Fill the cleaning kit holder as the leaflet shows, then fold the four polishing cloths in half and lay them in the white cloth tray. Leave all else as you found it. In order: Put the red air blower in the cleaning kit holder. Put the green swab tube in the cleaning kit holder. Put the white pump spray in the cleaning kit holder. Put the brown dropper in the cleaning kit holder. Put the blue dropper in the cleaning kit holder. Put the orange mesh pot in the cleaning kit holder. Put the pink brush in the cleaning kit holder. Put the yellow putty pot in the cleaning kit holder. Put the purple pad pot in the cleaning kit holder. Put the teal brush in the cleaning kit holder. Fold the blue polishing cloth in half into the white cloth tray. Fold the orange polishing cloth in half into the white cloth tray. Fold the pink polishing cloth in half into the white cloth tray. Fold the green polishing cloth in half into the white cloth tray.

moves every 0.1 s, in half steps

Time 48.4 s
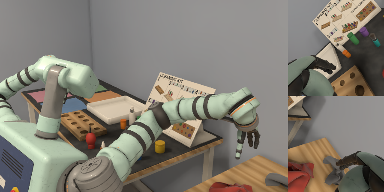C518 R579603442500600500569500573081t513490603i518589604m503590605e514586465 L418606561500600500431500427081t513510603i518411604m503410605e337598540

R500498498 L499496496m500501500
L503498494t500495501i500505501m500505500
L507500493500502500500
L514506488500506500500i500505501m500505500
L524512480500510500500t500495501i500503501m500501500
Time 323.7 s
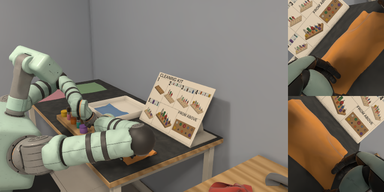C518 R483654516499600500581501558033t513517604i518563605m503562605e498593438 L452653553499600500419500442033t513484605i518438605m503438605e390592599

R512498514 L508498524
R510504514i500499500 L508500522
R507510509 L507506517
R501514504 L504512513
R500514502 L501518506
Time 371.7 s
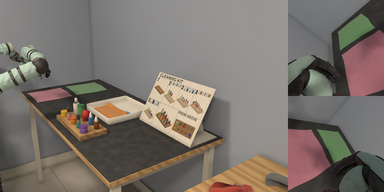C518 R332616706500600500554500584032t513517604i518562605m503562605e359580623 L289616733500600500446500416032t513483604i518439605m504438605e202580727

hold
hold
hold
hold
hold
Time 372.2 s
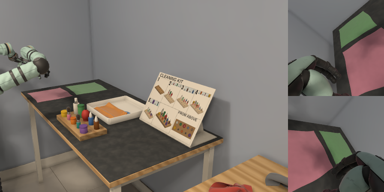C518 R331617707500600500553501585032t513517604i518562605m503562605e359580624 L287617734500600499447500415032t513483604i518439605m504438605e201580726

hold
hold
hold
R498500500500502500500 L500500502500502500500
R496506499500504500500 L499504504500504500500
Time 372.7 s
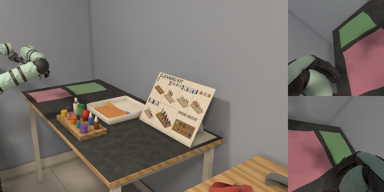C518 R331617707500600500553501585032t513517604i518562605m503562605e359580624 L288617734500600500447500415032t513483604i518439605m504438605e201580726

R492514501500506500500 L499514508500506500500
R489522502500508500500 L502522514500508500500
R487530506500512498500 L502530521500512500500
R484538507500516498500 L504536525502516498500
R484544507500518500500 L503542529502518498500
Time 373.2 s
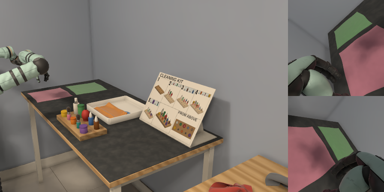C518 R328625708500600500562500579032t513517604i518562605m503562605e357581628 L288624739500600500439500421032t513483604i518439605m504438605e199587728

R482546509500520500500 L503544531500518500500
R482546509502520500500 L505544529500518500500
R483546507502520500500 L505544529500518500500
R483548507500520500500 L503544529500520498500
R484548507500520500500 L503544529500520498500
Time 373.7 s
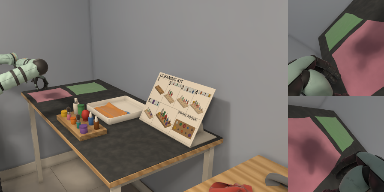C518 R323639711500600500576500565032t513517604i518562605m503562605e352584637 L290638748500600499425500434032t513483604i518439605m504438605e197599730

R487548506500516500500 L504546525500516500500
R489548502500510498500 L503550519502512500500
R494546499 L502550511502506498500
R498542498 L501546504
R500536498 L500540500
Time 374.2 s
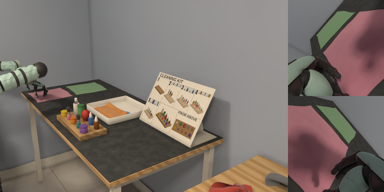C518 R321653712501600500581500559032t513517604i518562605m503562605e350591643 L291652753500600500419500441032t513483604i518439605m504438605e197608731

R498528498 L498532498500500500500
R498516498 L499518496
R498508498 L499510496
R500502498
L500498498
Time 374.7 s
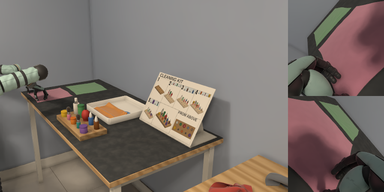C518 R321658712501600500581500559032t513517604i518562605m503562605e350594644 L290658753500600500419500441032t513483604i518439605m504438605e197611731

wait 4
L500496498
hold
hold
hold
R498500498 L501498496
L501500496
R501502496 L500502498
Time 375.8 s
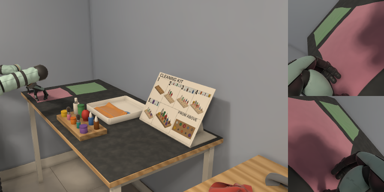C518 R321658713501600500581500559032t513517604i518562605m503562605e350594644 L291658753500600500419500441032t513483604i518439605m504438605e198611731

R501502496
R498502498 L498500498
R498504498 L498502498
hold
R500504498 Lt500501501
Ri500499500
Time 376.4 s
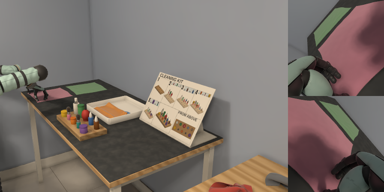C518 R321658712501600500581499559032t513517604i518562605m504562605e350594644 L291659753500600500419500441031t513482604i518438605m504438605e198612731

hold
Rm500499501
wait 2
Rt500505500i500494500m500495500 Lt500495500i500505500m500505500
hold
R498502498500500502500i500494500m500494500 Li500505500
Rt500506500i500494500m500499500 Lt500494500i500505500m500505500
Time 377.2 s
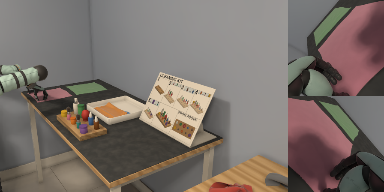C518 R321658713500600500581499559025t513520605i518555606m503560606e350594644 L291658753500600500419500441026t513481605i518443605m504442605e198611731

Rt500505500i500494500 L500500500t500498500i500505500m500505500
R499504496t500505500i500494500 Li500505500m500505500
Rt500505500i500494500 Li500505500m500506500
Rt500506500i500494500 Lt500498499i500505500m500506500
Rt500507499i500493499 L500502498i500505500m500506500
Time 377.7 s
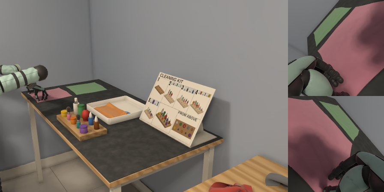C518 R321658712500600500581500559019t513523605i518547606m504562606e350594644 L291658753500600500419500441018t513480605i518451606m504447606e198611731

Rt500503499i500493499 Li500506500m500502499
R500504498i500494499 Li500506500
Ri500495499 Li500506499
Rt500504499i500499499 Li500507498
R498502498t501514497i499495498m500495499 Lt500495499i499505498m500502499
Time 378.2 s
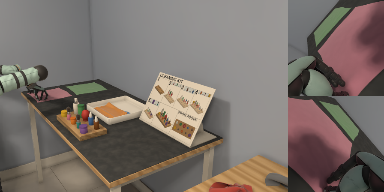C518 R321658712500600500581500559013t513524605i518539604m504561606e350594644 L291659753500600500419500441013t513479604i518459605m504448605e198612731

Rt502524492i499489495m500492498 Lt501484496i499509496m500505498
Rt503527488i498487492m500489496 Lt502475492i498513494m500508497
Rt503524489i499487492m500490497 Lt502475490i498513493m500509496
Ri500486492 L498500500t502480492i498512494
R501500496t505517492 Li498514493m500505499
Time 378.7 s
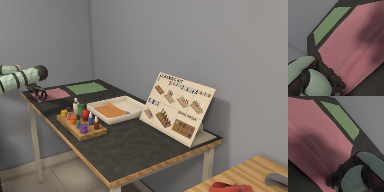C518 R321659712500600500581500559000t509541600i517534602m503552603e350595644 L291659753500600500419500441000t511467602i517463604m503455602e198612731

R501502496 L500500498t504483493
Rt506513494 Lt505481492i498515491m501507499
Rm500496500 Li498514492
L498502498t506480491m501507498
Lm500507497
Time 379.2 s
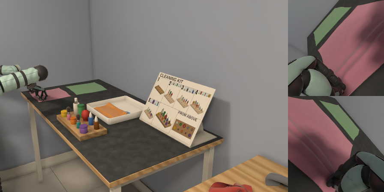C518 R321659712500600500581500559000t509541600i517533601m503552603e350595644 L291659753500600500419500441000t510467602i517466602m504456604e198612731

Rt506514494m501496499 L500502498
Ri499490494
Rt506514493
hold
L500500498
R500498500m500495498 L500496498
R500490500 L500490498
R498482498 L500480498
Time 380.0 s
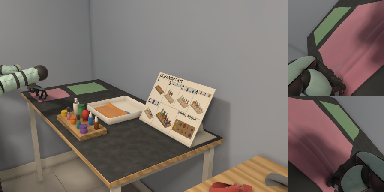C518 R321658713500600500581500559000t509542600i517533602m504552603e350594644 L291658753500600500419500441000t509466602i517466602m504456604e198611731

R498472498 L501470496t506480491m500508497
R500466498 L499466496
R500468498 L499468496
R498472498 L500472498t506481491
R498478498 L500478498m501508496
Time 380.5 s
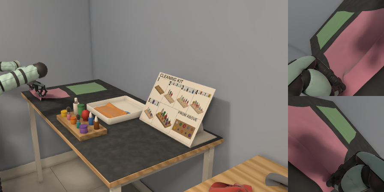C518 R321651713500600500581500559000t509542600i517533602m504552603e350590643 L291651753500600500419500441000t509464601i517466602m503456605e198607731

R500484498 L500484498
R500490498 L500488498
Lt506482492
hold
Li498511493m501506496
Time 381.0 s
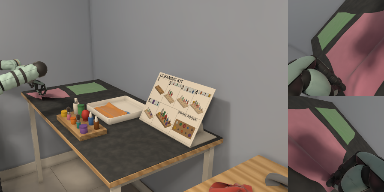C518 R321649713500600500581500559000t509542600i517533602m504552603e350589642 L291649753500600500419500441000t509461601i517467602m503458604e198606731

Lt506484492
Lm501507496
Li499508495
Lt505488494i499504497m501505497
L499500496t504502500i501490503m501494500
L499504496t503520504i501475504m501482502
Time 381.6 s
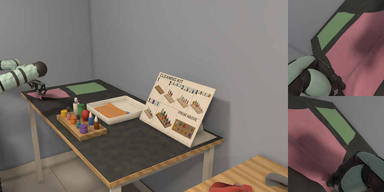C518 R321649713500600500581500559000t509542600i517533602m504552603e350589642 L291649753500600500419500441000t510460600i518463603m502455604e198607731

L499506496t502526504i501472504m500479502
L499508494i501477502m501484500
L499508492i500488500
L499508494t501505500i499495499m501497499
L499508494m500499500
